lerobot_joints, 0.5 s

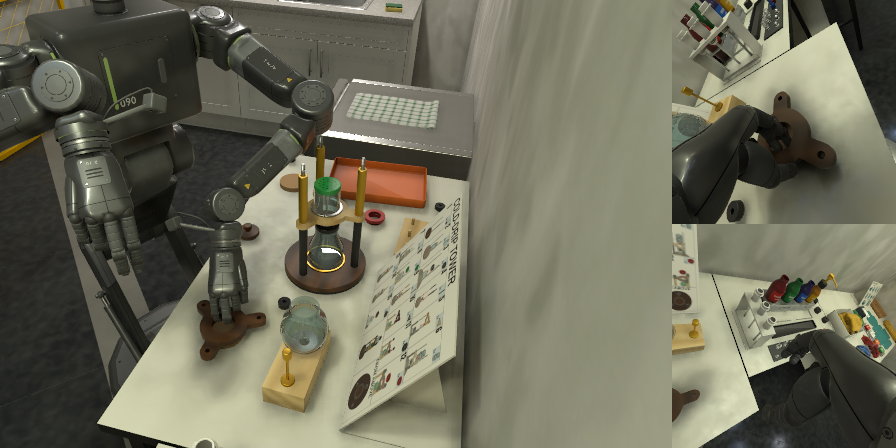R joints 83 54 -63 114 -122 101 -111, 480 -268 342, 0 0 -100, 94 -34 0, 69, tips 16 5 124, 21 90 125, 4 89 125, -10 40 66, -21 39 60. L joints 73 10 -110 92 34 -49 68, 422 -95 30, 0 0 -100, -77 64 0, 21, tips 14 -30 126, 23 -65 125, 4 -66 123, -10 -40 66, -21 -39 60. Torso joints 382. Base. Camera 1048 -465 803, -52 60 -61, 73 68 4
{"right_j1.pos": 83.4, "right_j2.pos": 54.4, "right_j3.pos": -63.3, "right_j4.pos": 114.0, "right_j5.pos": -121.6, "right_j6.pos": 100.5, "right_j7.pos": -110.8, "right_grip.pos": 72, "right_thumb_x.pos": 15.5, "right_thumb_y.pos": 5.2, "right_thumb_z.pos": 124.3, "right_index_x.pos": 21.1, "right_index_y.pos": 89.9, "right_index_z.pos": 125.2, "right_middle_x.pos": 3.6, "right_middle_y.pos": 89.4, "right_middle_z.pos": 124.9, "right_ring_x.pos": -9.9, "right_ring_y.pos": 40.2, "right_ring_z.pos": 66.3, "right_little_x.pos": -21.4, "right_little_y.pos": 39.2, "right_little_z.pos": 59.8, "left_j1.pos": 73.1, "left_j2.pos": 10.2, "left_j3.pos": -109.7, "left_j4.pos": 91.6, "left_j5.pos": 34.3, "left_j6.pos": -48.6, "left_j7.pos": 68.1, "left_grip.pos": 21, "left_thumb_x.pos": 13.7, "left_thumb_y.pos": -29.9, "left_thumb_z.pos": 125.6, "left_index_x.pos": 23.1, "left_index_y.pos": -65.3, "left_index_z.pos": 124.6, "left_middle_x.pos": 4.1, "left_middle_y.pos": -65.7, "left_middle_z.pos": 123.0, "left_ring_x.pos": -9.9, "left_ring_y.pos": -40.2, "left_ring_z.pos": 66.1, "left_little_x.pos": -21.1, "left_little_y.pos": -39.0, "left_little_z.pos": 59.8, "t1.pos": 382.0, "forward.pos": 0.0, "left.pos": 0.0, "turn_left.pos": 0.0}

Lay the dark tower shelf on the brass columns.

{"right_j1.pos": 83.5, "right_j2.pos": 54.3, "right_j3.pos": -63.3, "right_j4.pos": 114.1, "right_j5.pos": -121.6, "right_j6.pos": 100.7, "right_j7.pos": -110.7, "right_grip.pos": 72, "right_thumb_x.pos": 15.4, "right_thumb_y.pos": 5.4, "right_thumb_z.pos": 124.3, "right_index_x.pos": 21.1, "right_index_y.pos": 89.8, "right_index_z.pos": 125.2, "right_middle_x.pos": 3.6, "right_middle_y.pos": 88.8, "right_middle_z.pos": 125.7, "right_ring_x.pos": -10.4, "right_ring_y.pos": 39.9, "right_ring_z.pos": 66.2, "right_little_x.pos": -21.2, "right_little_y.pos": 39.2, "right_little_z.pos": 59.9, "left_j1.pos": 79.6, "left_j2.pos": 17.7, "left_j3.pos": -108.6, "left_j4.pos": 105.7, "left_j5.pos": 37.4, "left_j6.pos": -53.6, "left_j7.pos": 69.2, "left_grip.pos": 6, "left_thumb_x.pos": 13.7, "left_thumb_y.pos": -41.9, "left_thumb_z.pos": 122.6, "left_index_x.pos": 22.4, "left_index_y.pos": -60.5, "left_index_z.pos": 123.9, "left_middle_x.pos": 4.1, "left_middle_y.pos": -61.1, "left_middle_z.pos": 121.4, "left_ring_x.pos": -9.9, "left_ring_y.pos": -40.1, "left_ring_z.pos": 66.3, "left_little_x.pos": -21.6, "left_little_y.pos": -39.0, "left_little_z.pos": 60.1, "t1.pos": 381.6, "forward.pos": 0.0, "left.pos": -0.1, "turn_left.pos": 0.0}
